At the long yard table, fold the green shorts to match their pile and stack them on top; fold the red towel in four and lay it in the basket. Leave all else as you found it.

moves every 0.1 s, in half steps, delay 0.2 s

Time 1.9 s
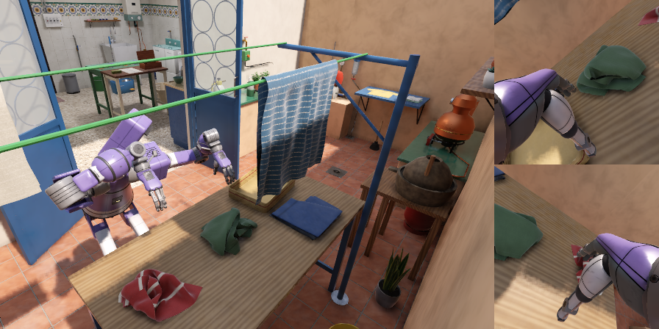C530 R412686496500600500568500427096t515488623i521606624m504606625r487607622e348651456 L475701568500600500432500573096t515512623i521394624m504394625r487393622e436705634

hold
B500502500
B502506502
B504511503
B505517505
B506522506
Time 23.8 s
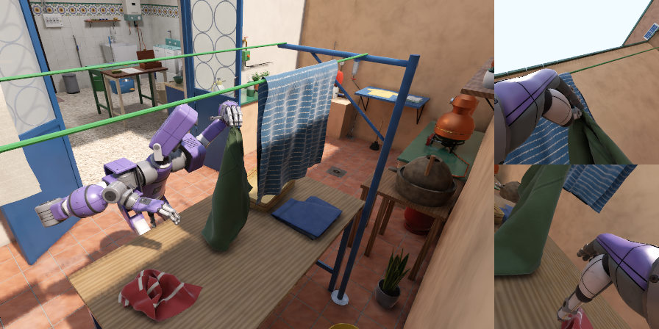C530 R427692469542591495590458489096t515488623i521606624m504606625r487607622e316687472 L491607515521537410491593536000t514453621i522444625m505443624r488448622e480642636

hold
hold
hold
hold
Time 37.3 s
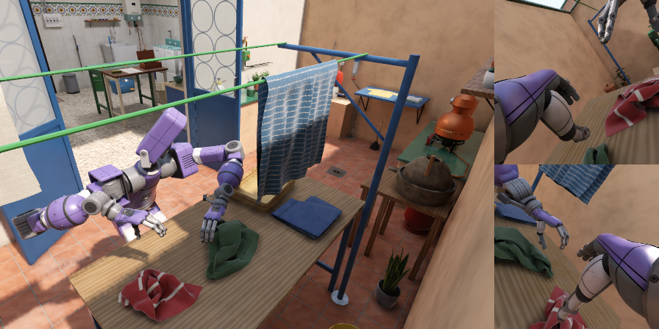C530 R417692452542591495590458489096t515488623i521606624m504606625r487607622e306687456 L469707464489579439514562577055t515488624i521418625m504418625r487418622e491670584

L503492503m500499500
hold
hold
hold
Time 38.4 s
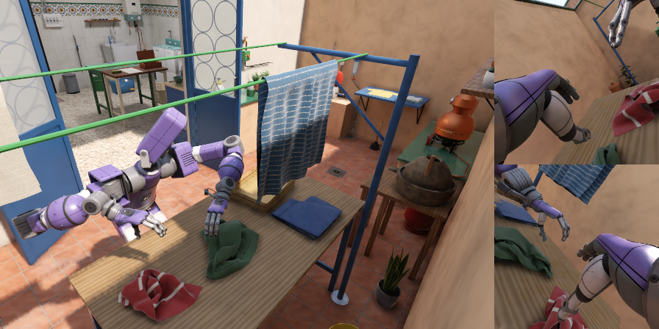C530 R417692452542591495590458489096t515488623i521606624m504606625r487607622e306687456 L472702467491579439511562578060t515491624i521416625m504416625r487415622e490666587

L554486526502484495500
L566482534502480495500
L572476542502478495500
L578474550504476494500
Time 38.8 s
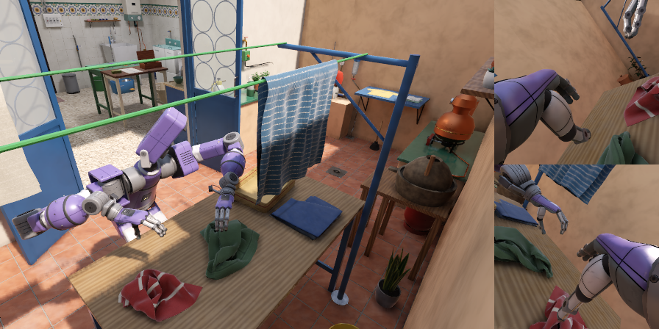C530 R417692452542591495590458489096t515488623i521606624m504606625r487607622e306687456 L483699472500580440505560580060t515491624i521416625m504416625r487415622e489663592

L587470561503472497500
L589468571501468497500
L594466582502464499500
L591466590501464502500
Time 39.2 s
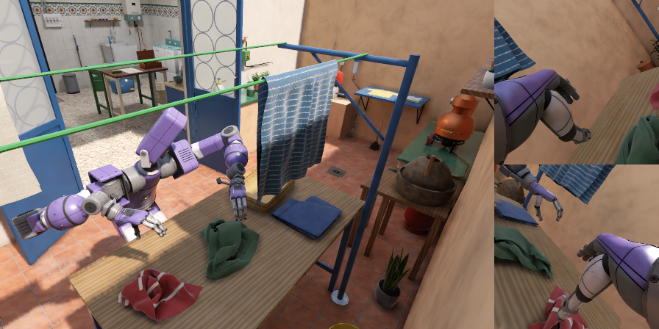C530 R417692452542591495590458489096t515488623i521606624m504606625r487607622e306687456 L501693484514581443491559580060t515491624i521416625m504416625r487415622e486658603

L587466599499464503500
L581472606496464506500e472506574
L574480609496464511500e471512572
L567486614493464514500e471524572
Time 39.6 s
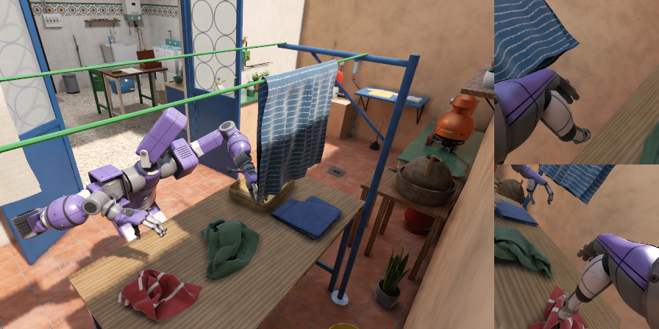C530 R417692452542591495590458489096t515488623i521606624m504606625r487607622e306687456 L520686504527581447469559575060t515491624i521416625m504416625r487415622e482658618

L556496609492468517500e474536569
L547506604492470521500e475542562
L538516597491472524500e479554556
L530528585489476525500e482560548
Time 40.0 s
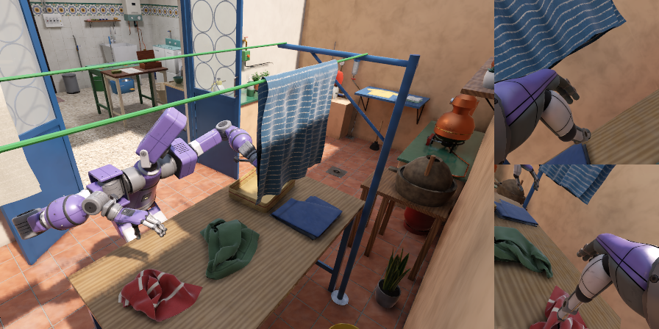C530 R417692452542591495590458489096t515488623i521606624m504606625r487607622e306687456 L535684531530581450442557558060t515491624i521416625m504416625r487415622e475666637

L523536571490480526500e489562534
L522542558492480526500e493558523
L519548546495482527500e498560514
L514550531498486525500e505556502
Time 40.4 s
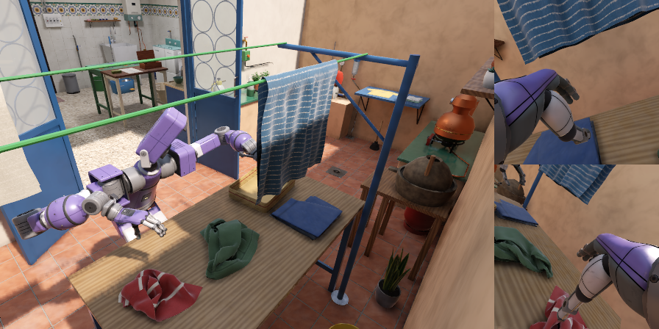C530 R417692452542591495590458489096t515488623i521606624m504606625r487607622e306687456 L540692547523582448424548543060t515491624i521416625m504416625r487415622e472680645

Re502500499 L510552517500490524500e510556493
L506552504501492522500e514550487
L501548487502496523500e519548478
L491544471504500523500e524544470
